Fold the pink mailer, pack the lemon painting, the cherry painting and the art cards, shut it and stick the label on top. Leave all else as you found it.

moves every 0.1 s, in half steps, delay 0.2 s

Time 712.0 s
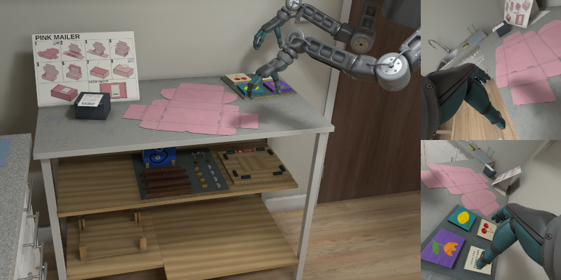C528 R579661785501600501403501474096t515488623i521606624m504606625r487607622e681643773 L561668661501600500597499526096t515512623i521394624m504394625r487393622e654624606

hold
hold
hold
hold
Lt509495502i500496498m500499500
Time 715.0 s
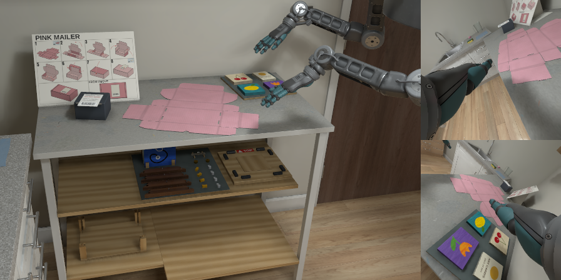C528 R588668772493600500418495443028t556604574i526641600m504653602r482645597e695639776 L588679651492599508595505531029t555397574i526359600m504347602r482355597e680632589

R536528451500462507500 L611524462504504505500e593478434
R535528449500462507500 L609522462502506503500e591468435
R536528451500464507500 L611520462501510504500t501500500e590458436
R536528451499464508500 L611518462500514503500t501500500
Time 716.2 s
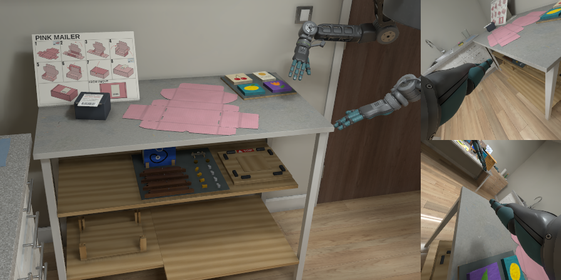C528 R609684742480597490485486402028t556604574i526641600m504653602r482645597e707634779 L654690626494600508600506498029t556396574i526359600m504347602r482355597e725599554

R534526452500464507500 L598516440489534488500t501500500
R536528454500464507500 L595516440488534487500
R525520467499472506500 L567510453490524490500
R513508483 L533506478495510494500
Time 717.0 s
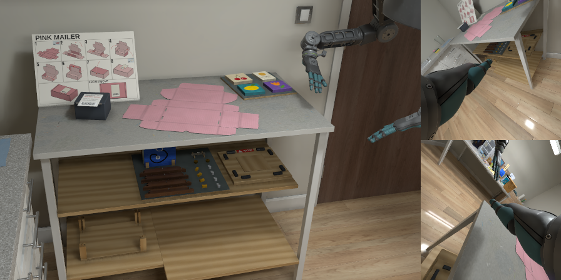C528 R618691730478596483517486402028t556604574i526641600m504653602r482645597e705633781 L678694612505600498595494470028t556396574i526359600m504347602r482355597e727578549

hold
R498500501e494492522
Re482476556
Re469462580
R501500502e461454586
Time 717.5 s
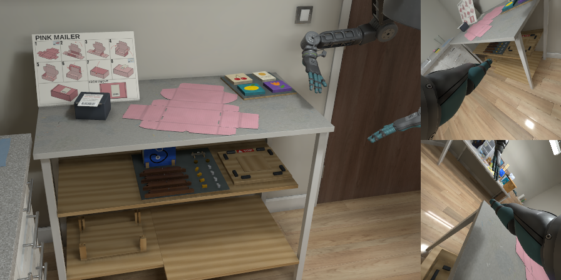C528 R618691730478596483517486402028t556604574i526641600m504653602r482645597e704632786 L678693612505600498595494470028t556396574i526359600m504347602r482355597e727578549

Re456452582
Re453450577
R501500502e447448569
Re443446564
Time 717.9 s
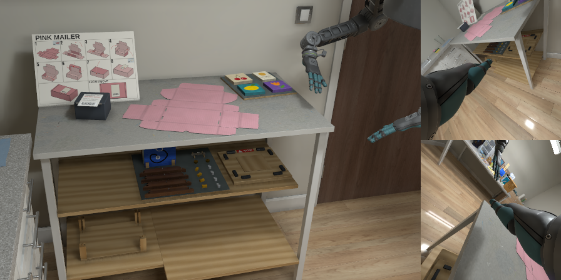C528 R618691730478596483517486402028t556604574i526641600m504653602r482645597e695622802 L678694612505600498595495470028t556396574i526359600m504347602r482355597e727578549

R501500502500500500500e438444558
Re435444550
Re432444543
R498500501e432446535
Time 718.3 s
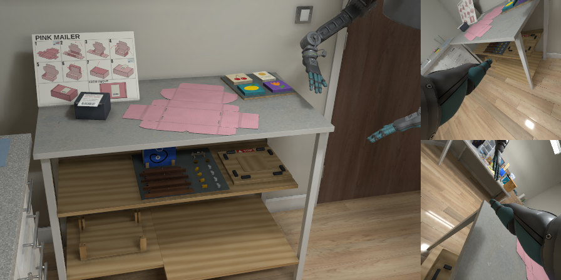C528 R618691730478596483517486402028t556604574i526641600m504653602r482645597e683611814 L678693612505600498595495470028t556396574i526359600m504347602r482355597e727578549

Re434448529
R500500503e437450522
R501500502500500500500e440454517
Re446460510
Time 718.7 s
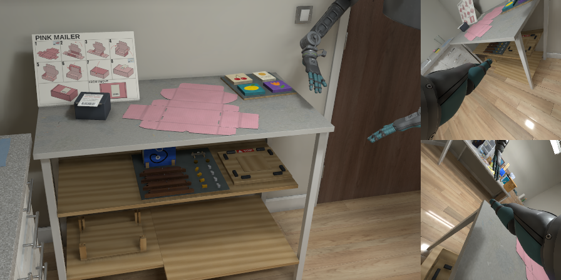C528 R618691730478596483517486402028t556604574i526641600m504653602r482645597e669601820 L678693612505600498595495470028t556396574i526359600m504347602r482355597e727578549

R500500500e452466506
Re458470504
Re464474502 L500500500
R498500501
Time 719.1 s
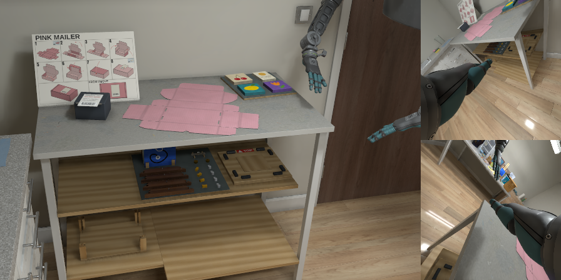C528 R618691730478596483517486402028t556604574i526641600m504653602r482645597e659593822 L678694612505600498595494470028t556396574i526359600m504347602r482355597e727578549

hold
hold
hold
hold
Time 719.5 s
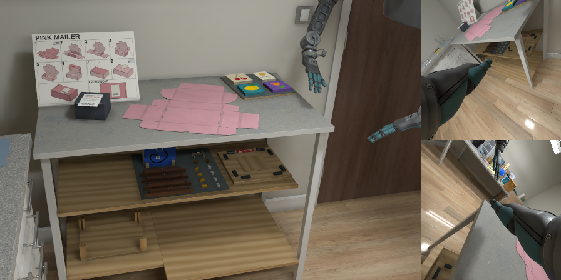C528 R618691730478596482517486403028t556604574i526641600m504653602r482645597e657591822 L678693612505600498595494470028t556396574i526359600m504347602r482355597e727578549

hold
Re494494502
R500498497498502501500
R496496495497502502500
R498496494497500502500
R495494494494500502500e497498500
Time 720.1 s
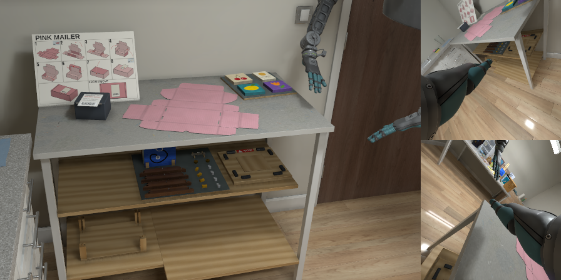C528 R618691730478596482517485402028t556604574i526641600m504653602r482645597e656591822 L678693612505600498595495470028t556396574i526359600m504347602r482355597e727578549

R494494492492502503500e496496501
R490492493494504505500e496496501
R490492493494504505500e497498500
R488492494493504508500e497498500
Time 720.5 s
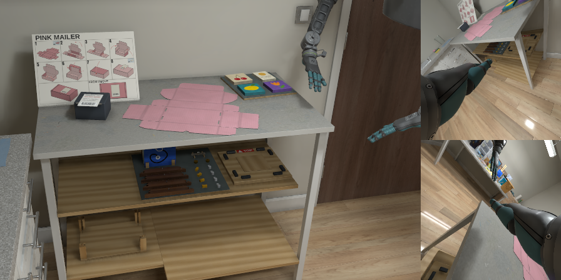C528 R616689728475594478516482403028t556604574i526641600m504653602r482645597e656591822 L678693612505600498595494470028t556396574i526359600m504347602r482355597e727578549

R485494493493506508500e497498500
R484494495493508508500e497498500
R482494499496508508500e497498500
R481498504499508508500e498498501
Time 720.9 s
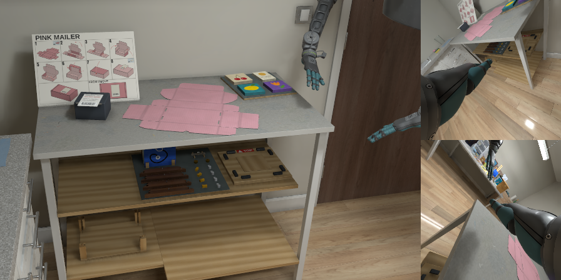C528 R614688727471592475514478403028t556604574i526641600m504653602r482645597e655590822 L678693612505600498595494470028t556396574i526359600m504347602r482355597e727578549

R481500504500510507500e498498501
R480502507502512509500e497498500
R481506511503512508500e497496500
R481510519508510507500 L500500500
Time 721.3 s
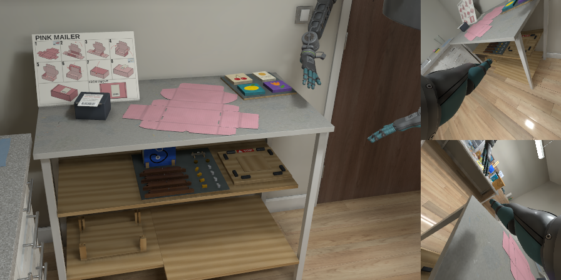C528 R610687727464590476508477403028t556604574i526641601m504653602r482645597e655590822 L678693612505600498595494470028t556396574i526359600m504347602r482355597e727578549

R484514522511510504500
R491516524514510502500
R495518526514508499500
R500520530516506498500e496494501
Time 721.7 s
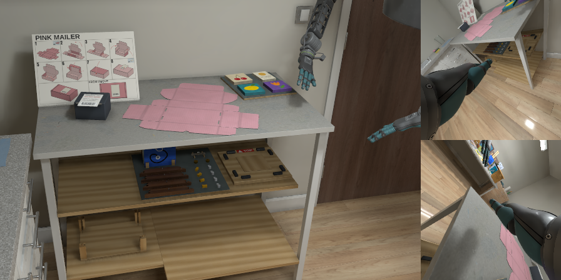C528 R606690731459590484502483401028t556604574i526641601m504653602r482645597e654589822 L678693612505600498595494470028t556396574i526359600m504347602r482355597e727578549

R505524531518504494500e498498501
R517526530518500491500e500500500
R520524530519498489500e496494501
R527524530518496487500e497496500
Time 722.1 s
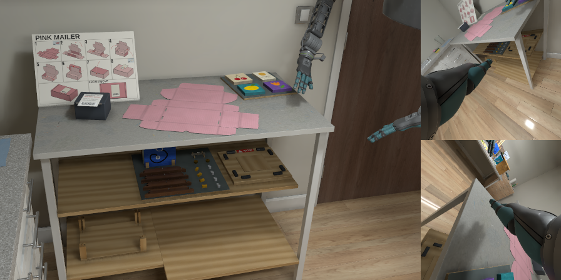C528 R606694738461592496498494400028t556604574i526641601m504653602r482645597e653588822 L678693612505600498595494470028t556396574i526359600m504347602r482355597e727578549

R532522526517494485500e497496500
R537520523514490485500e497496500
R537516517510488483500e497498500
R542514514507488482500
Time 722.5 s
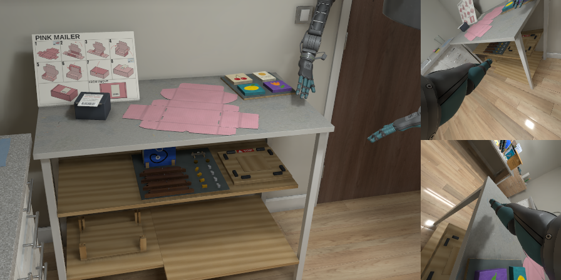C528 R612699743469595506501506400028t556604574i526641600m504653602r482645597e653587822 L678693612505600498595494470028t556396574i526359600m504347602r482355597e727578549

R544508510506488481500
R542504506503486480500
R541502502499486481500
R542500499497486482500
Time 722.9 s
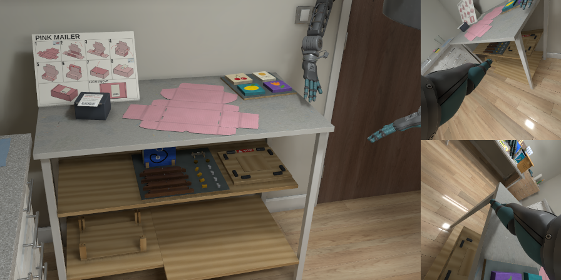C528 R621701746480598508511511401028t556604574i526641600m504653602r482645597e652586822 L678693612505600498595494470028t556396574i526359600m504347602r482355597e727578549

R538496497495486484500
R534494495492488486500
R531492492490490487500
R530492493492490489500
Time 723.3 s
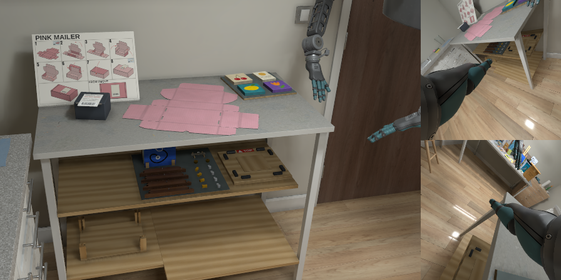C528 R629701746491599504522506403028t556604574i526641600m504653602r482645597e652586822 L678693612505600498595494470028t556396574i526359600m504347602r482355597e727578549

R524490489490492490500
R520490490491494492500
R517492493492494493500
R512492493492494493500
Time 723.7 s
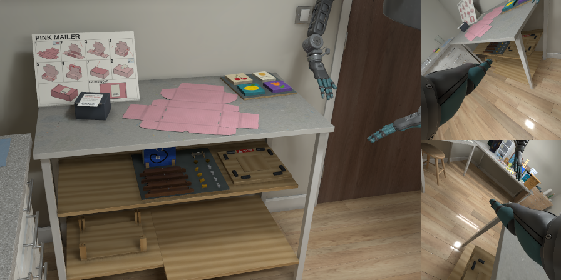C528 R635699744498600497528498404028t556604574i526641600m504653602r482645597e652585822 L678693612505600498595494470028t556396574i526359600m504347602r482355597e727578549

R511494494494496495500
R506496495495498496500
R505498496
hold
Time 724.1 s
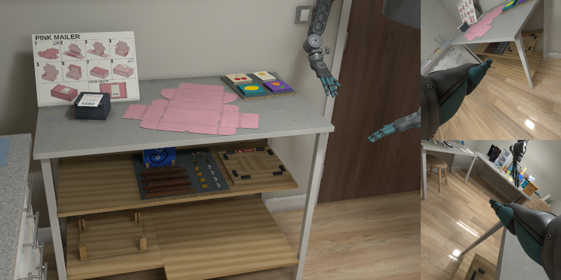C528 R638698742502600493531492405028t556604574i526641600m504653602r482645597e652586822 L678693612505600498595494470028t556396574i526359600m504347602r482355597e727578549

hold
hold
B501500499
B503500495
B507500489
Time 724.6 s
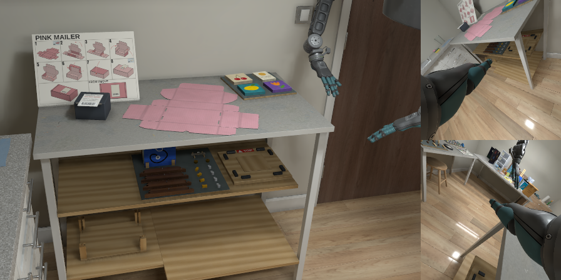C528 R638697742503600492531491405028t556604574i526641600m504653602r482645597e652586822 L678693612505600498595494470028t556396574i526359600m504347602r482355597e727578549

B512500482
B517500475
B522501468
B526501462
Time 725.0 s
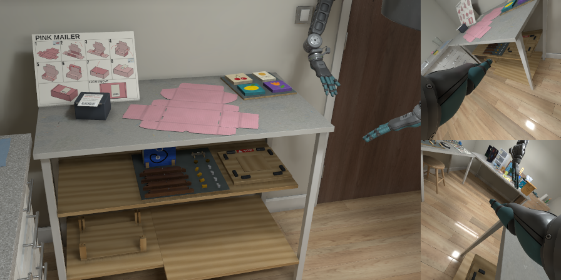C528 R637697744502600492527491404028t556604574i526641600m504653602r482645597e654586823 L671693612505600498594494466028t556396574i526359600m504347602r482355597e717578547

B532502455
B537503449
B542506444
B546508439
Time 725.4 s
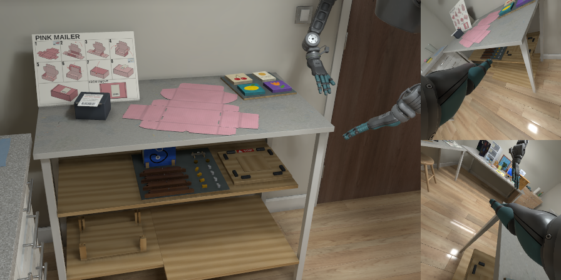C528 R632697748501600491515491402028t556604574i526641600m504653602r482645597e659586825 L650693612505600497589494455028t556396574i526359600m504347602r482355597e688578542

B551511434
B556514429
B560518425
B563522421
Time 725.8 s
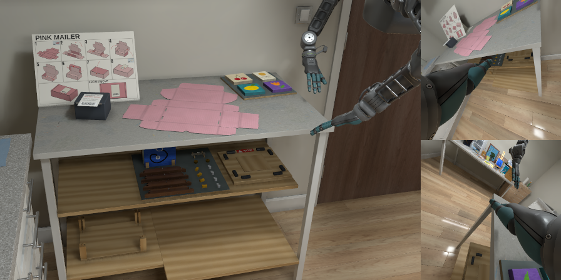C528 R624697751500600491497491400028t556604574i526641600m504653602r482645597e664586822 L618693615504600497579494439028t556396574i526359600m504347602r482355597e642578539

B565527418
B566532416
B566538414
B566543412
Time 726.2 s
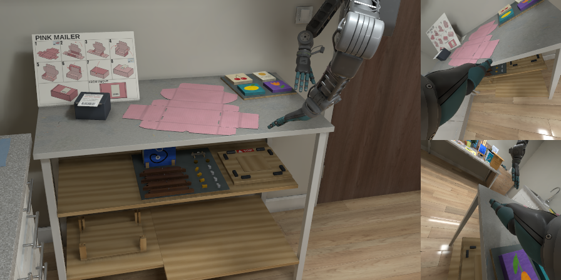C528 R614697752498600492475491404028t556604574i526641600m504653602r482645597e669586812 L577693620503600496564494423028t556396574i526359600m504347602r482355597e584578541

B564547411
B562551411
B558555412
B554558413
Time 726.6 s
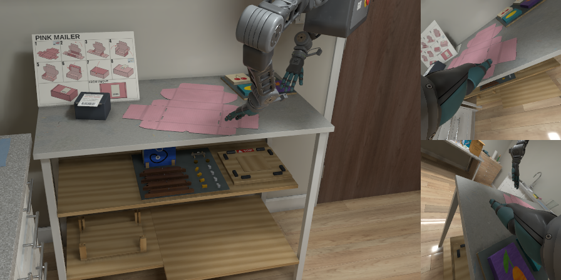C528 R603697747496600492452491413028t556604574i526641600m504653602r482645597e672586792 L535693629502600495543494410028t556396574i526359600m504347602r482355597e523578550

B549559414
B544560415
B538560417
R502500499 B532558421
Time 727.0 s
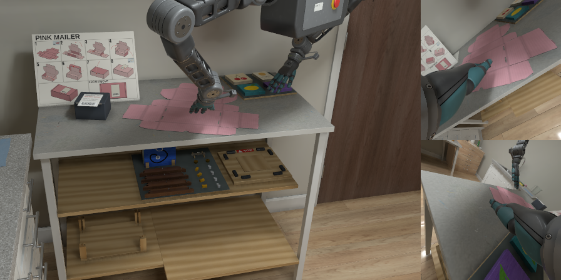C528 R593697738494600494432491427028t556604574i526641600m504653602r482645597e670586765 L498693640501600495520494402028t556396574i526359600m504347602r482355597e468578566

B527556425
B523553428
B518550432
B514546437
